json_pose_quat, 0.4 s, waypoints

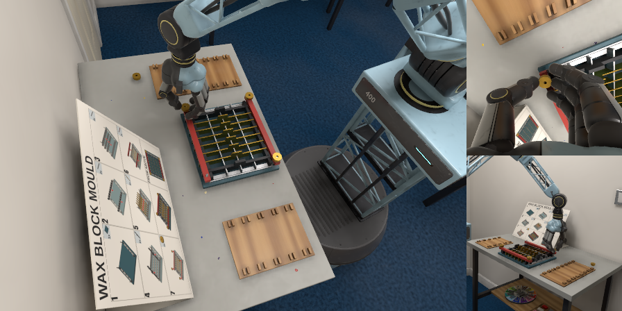R 610 -318 872, 0 0 -100, -82 57 0, 21, tips 0 -22 176, 30 17 177, 0 23 178, -30 17 177. Camera 836 243 1610, -32 -40 -86, -88 46 11
{"arm": {"position": [0.610, -0.318, 0.872], "rotation": [0.001, -0.462, 0.887, 0.000], "gripper": 0.021, "thumb": [0.000, -0.022, 0.176], "index": [0.030, 0.017, 0.177], "middle": [0.000, 0.023, 0.178], "ring": [-0.030, 0.017, 0.177]}}

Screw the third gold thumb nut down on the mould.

{"arm": {"position": [0.611, -0.318, 0.872], "rotation": [0.001, -0.537, 0.843, 0.000], "gripper": 0.024, "thumb": [0.000, -0.023, 0.176], "index": [0.030, 0.019, 0.177], "middle": [0.000, 0.024, 0.178], "ring": [-0.030, 0.019, 0.177]}}
